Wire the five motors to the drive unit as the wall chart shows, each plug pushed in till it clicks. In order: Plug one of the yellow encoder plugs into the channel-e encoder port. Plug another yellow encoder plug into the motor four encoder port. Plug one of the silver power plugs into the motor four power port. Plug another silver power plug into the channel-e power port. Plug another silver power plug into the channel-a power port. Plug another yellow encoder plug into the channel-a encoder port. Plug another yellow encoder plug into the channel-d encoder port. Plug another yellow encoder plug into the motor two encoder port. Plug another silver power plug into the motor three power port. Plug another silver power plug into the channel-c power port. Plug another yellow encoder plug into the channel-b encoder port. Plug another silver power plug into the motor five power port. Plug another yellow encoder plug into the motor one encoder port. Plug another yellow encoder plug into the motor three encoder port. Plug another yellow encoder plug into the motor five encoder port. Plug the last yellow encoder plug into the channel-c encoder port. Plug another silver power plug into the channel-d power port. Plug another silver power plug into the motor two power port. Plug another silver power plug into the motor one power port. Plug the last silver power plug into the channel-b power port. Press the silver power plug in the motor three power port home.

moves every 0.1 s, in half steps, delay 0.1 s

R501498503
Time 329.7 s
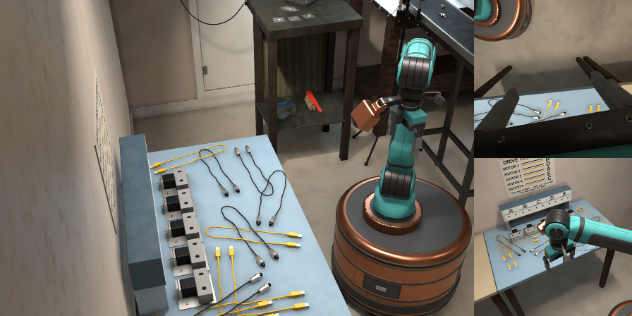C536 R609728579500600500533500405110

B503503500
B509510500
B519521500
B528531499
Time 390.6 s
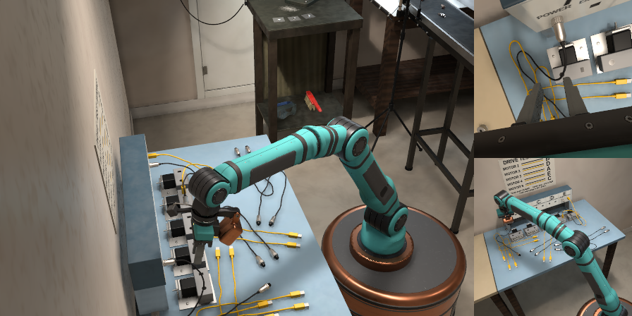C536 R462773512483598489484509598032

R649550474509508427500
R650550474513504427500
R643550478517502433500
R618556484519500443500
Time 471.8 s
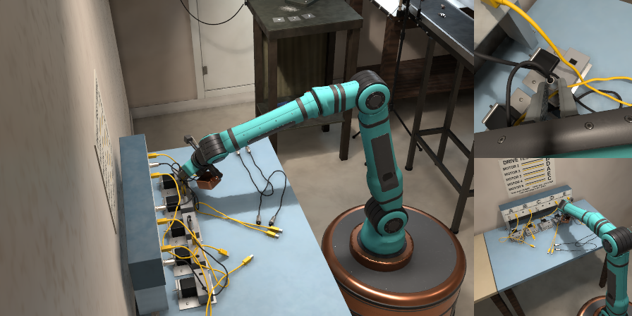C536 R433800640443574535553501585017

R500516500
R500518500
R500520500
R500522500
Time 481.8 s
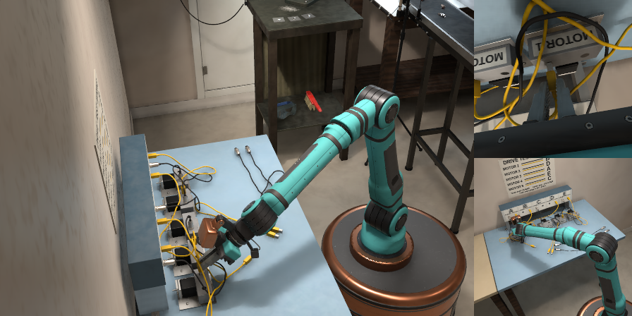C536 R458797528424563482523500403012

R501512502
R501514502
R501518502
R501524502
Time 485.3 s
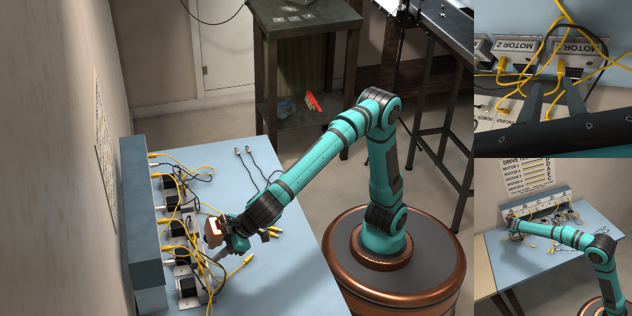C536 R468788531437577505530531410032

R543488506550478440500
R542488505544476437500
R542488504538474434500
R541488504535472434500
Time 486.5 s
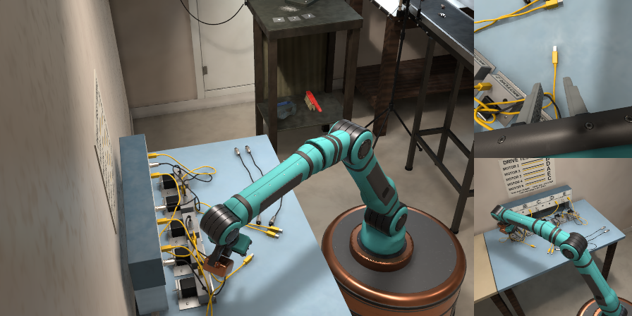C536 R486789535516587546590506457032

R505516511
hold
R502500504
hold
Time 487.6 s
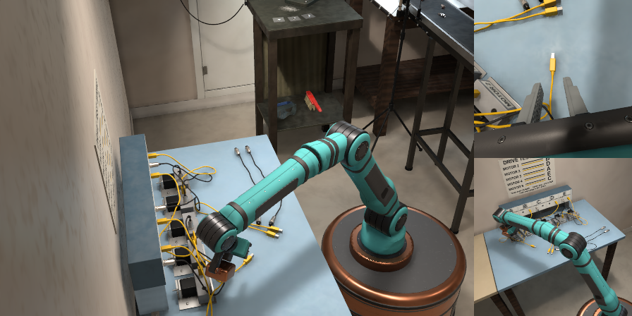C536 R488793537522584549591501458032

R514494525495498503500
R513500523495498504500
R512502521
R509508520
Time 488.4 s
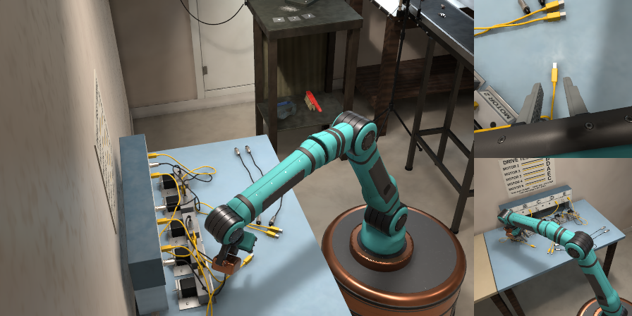C536 R491797544519586547591502459032

R511568524
R507558521
R505546515
R506534513
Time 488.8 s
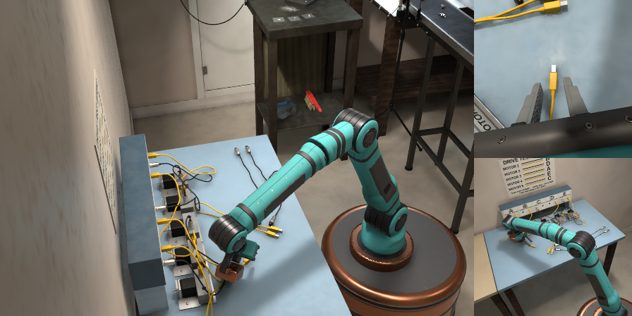C536 R492809547519586547591502459032

R504524509
R503514507498500501468
hold
hold
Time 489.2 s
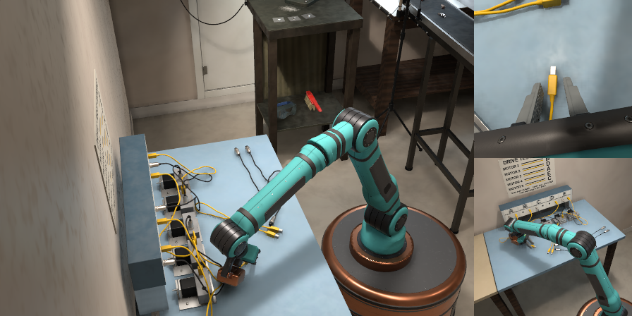C536 R493814549519586547591501459026

hold
hold
hold
R501484502498500501500
R502466504495500504500
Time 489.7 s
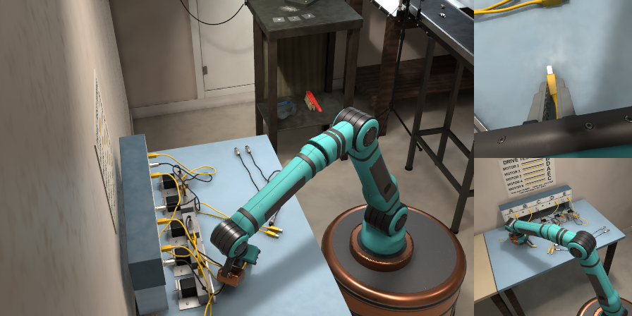C536 R493814549519587546591501459012

R501438508489502516500
R502412514482504528500
R504396524475508542500
R504392533469512552500
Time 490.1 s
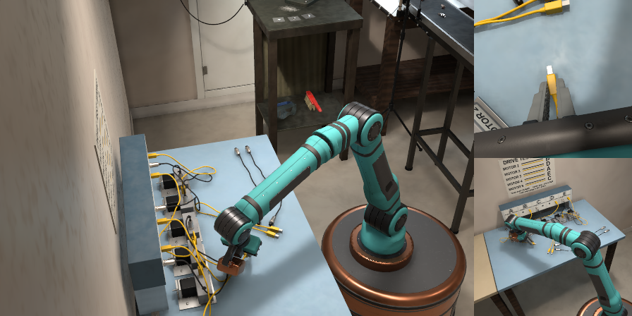C536 R493805550512591540590507458012

R503396543466516559500
R499402550462518562500
R485412559459522562500
R471424567457526563500
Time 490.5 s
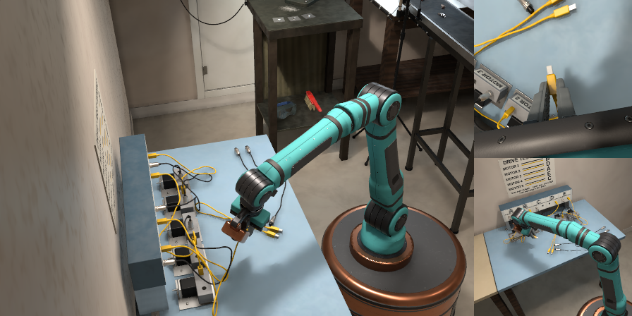C536 R493788557485596523581526447012

R451442576455530561500
R435458582454532561500
R422472583451532558500
R412480585450530557500
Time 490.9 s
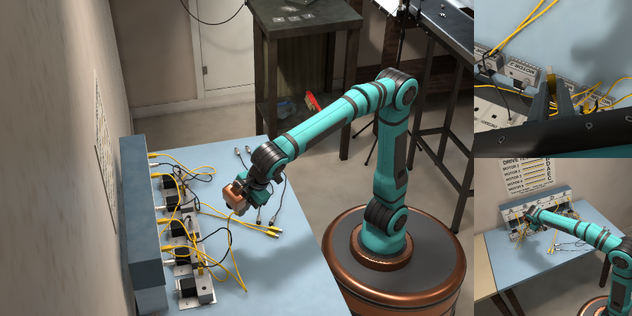C536 R483779570452588503556533424012

R402486584447530555500
R395488580446528551500
R382488573445524548500
R370494565447520544500
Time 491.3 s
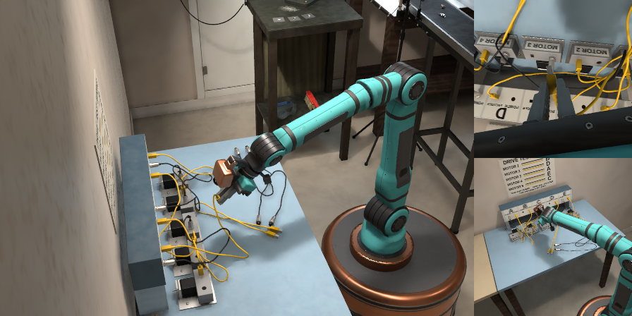C536 R469777581431571490537523410012

R370520553452516537500
R380552542460512527500
R412580528473506513500
R445592518485504502500
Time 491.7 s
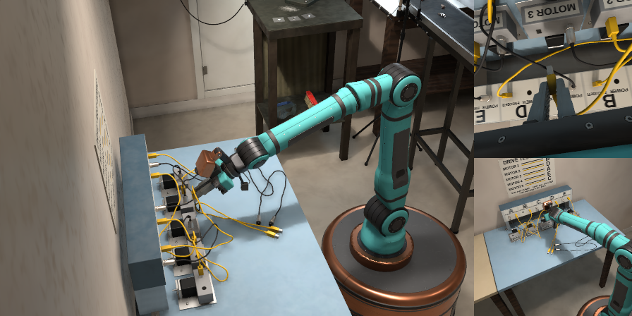C536 R449781590417553480526505404012

R477578510495502497500
R493558504500500494500
R499530502
R502514501
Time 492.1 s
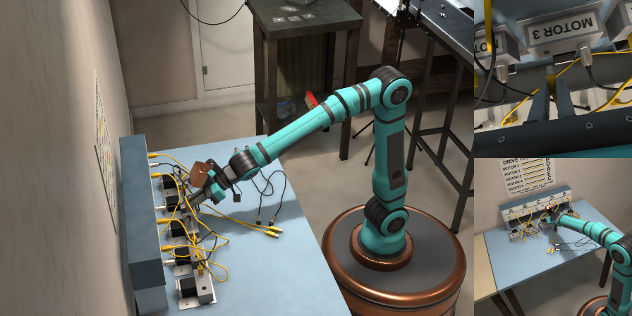C536 R444793591418553479525501403012

hold
hold
hold
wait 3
R502502501500502500500
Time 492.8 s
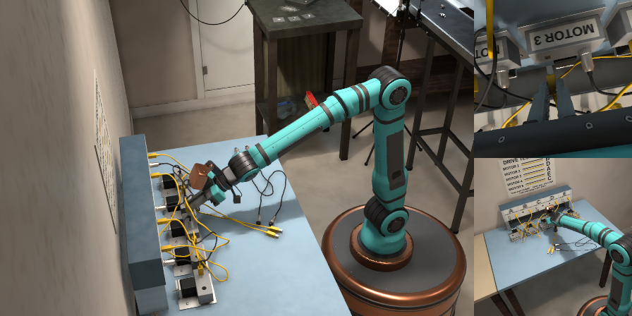C536 R444795591418554479525501403012

R502504501499504502500
R502510501
R501510502
R501512502
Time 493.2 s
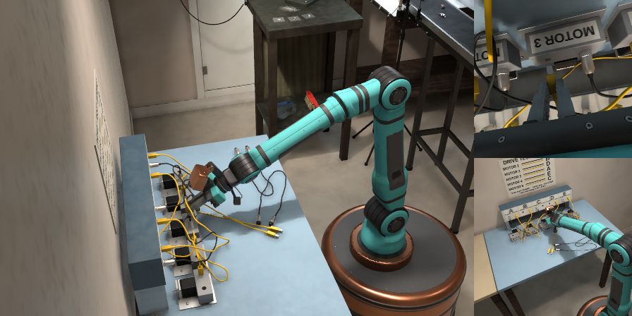C536 R444796591418553480524501403012

R501512502
R502512500
R502512500
R502512500
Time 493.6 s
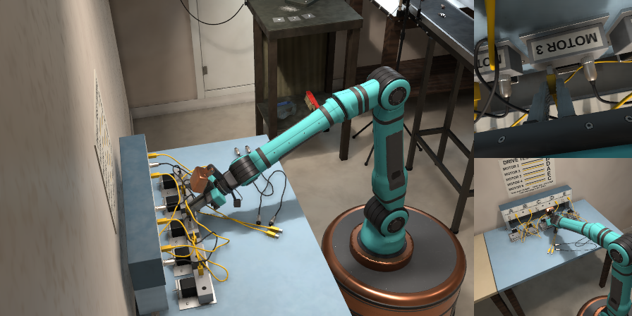C536 R444799591418553480524501403012

R502512500
R502514500
R502516500
R502518500
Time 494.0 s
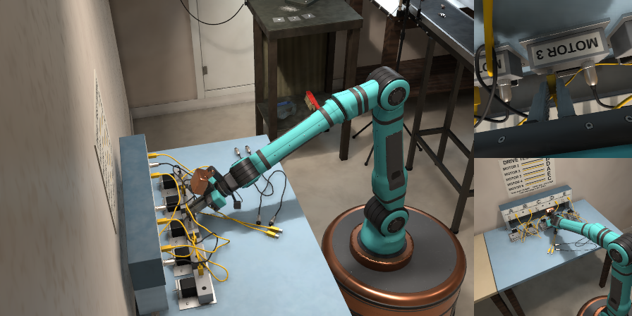C536 R444800591417553480524501403012

R501520502
R501522502
R501526502
R502524500
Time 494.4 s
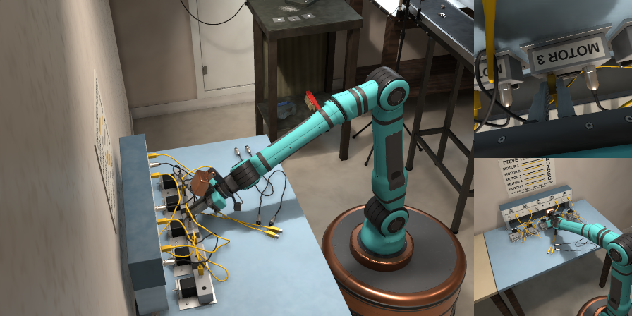C536 R444802591417552480524500403012

R502528500
R502532500
R500498502500500498500
R500498502501502496500
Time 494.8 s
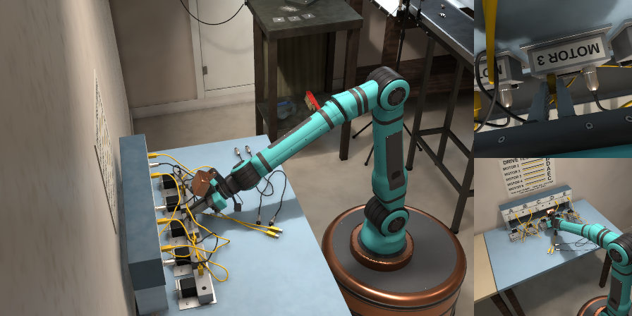C536 R444802591416550479524500403012

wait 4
R502496500500500500500
hold
hold
hold
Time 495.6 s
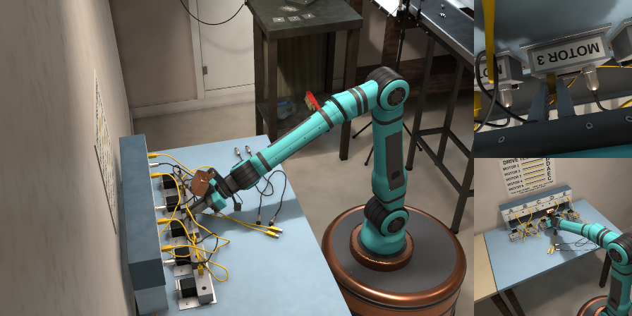C536 R444802591417552480524500403012

R501496502500500500520
hold
hold
R502498500
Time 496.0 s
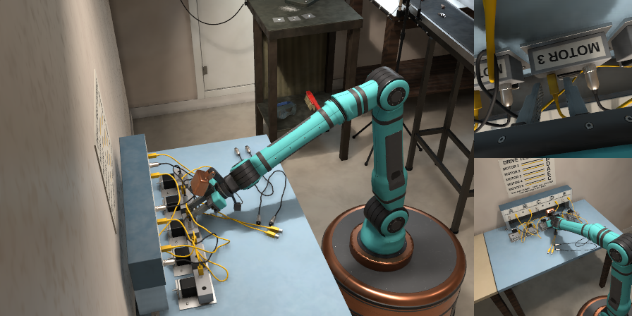C536 R444801591417552480524500403032

R504498501
R514492501500500498500
R532482506500502498500
R561466511496508493500
R587458513491518487500
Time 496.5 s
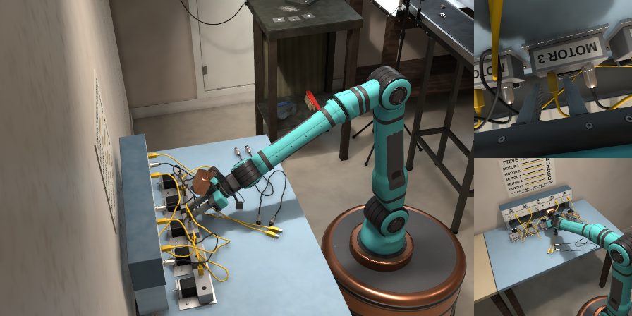C536 R446800592417553480523500403032

R606462504484530472500
R612478492480538457500
R608494481476542446500
R603502476476542437500
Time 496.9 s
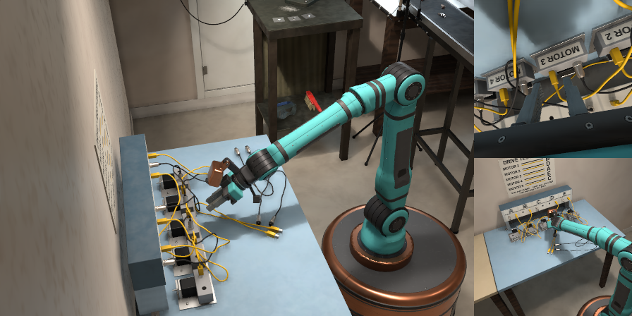C536 R462795592424564488506489401032

R597504473476540433500
R593504472477536429500
R591504471477530426500
R588504471477526425500
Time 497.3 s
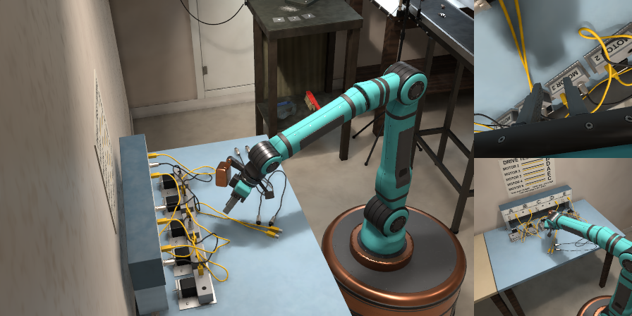C536 R480796588453588492475478406032

R587502471476522424500
R589500469476520421500
R591496469477514421500
R595496468477510420500
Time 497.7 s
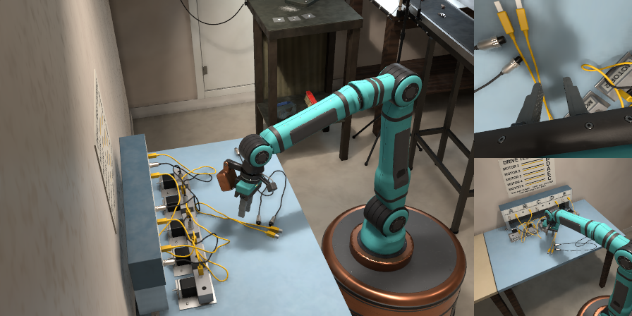C536 R492796583487598484457480412032

R597502466477504420500
R596510467480502422500
R582528470486498432500
R565540477493496446500
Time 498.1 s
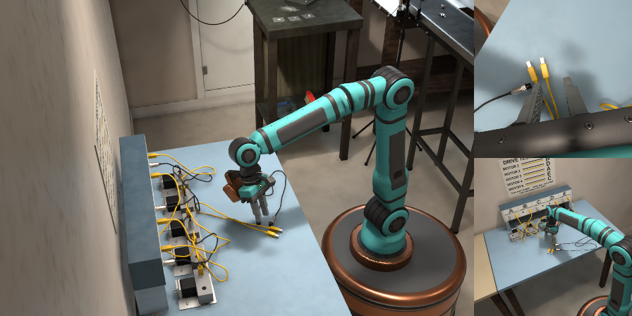C536 R508797578528592473448490415032

R543542485497496464500
R527534490501496478500
R514522496
hold
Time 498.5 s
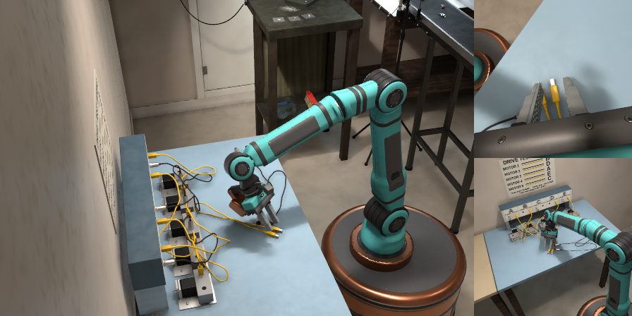C536 R515804575546584472449499414032

hold
hold
R501498502501500502493
R503498501505500509500
